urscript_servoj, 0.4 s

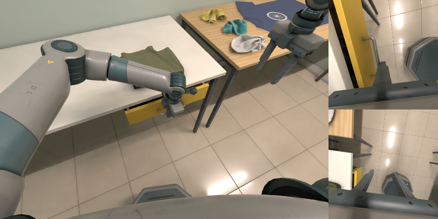R joints 107 72 -99 112 -82 95 -66, 507 -451 972, 0 0 -100, -96 -28 0, 70. L joints 83 1 -111 95 72 -74 25, 532 -85 716, 15 5 -99, -95 -27 -16, 0. Torso joints 640. Base. Head -7 55. Camera 126 -11 1355, 57 -7 -82, -12 -99 0
servoj([1.8703, 1.2596, -1.7234, 1.9547, -1.4390, 1.6626, -1.1582]) # right
rq_move(115) # right
servoj([1.4532, 0.0250, -1.9337, 1.6618, 1.2592, -1.2906, 0.4432]) # left
rq_move(255) # left
set_torso([0.640])
set_base([0.000, 0.000, 0.0000])
set_head([-0.1212, 0.9589])

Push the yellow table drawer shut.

servoj([1.8697, 1.2590, -1.7238, 1.9532, -1.4392, 1.6621, -1.1593]) # right
servoj([1.4551, 0.0279, -1.9325, 1.6439, 1.2534, -1.2837, 0.4226]) # left
set_base([0.000, 0.000, -0.0002])
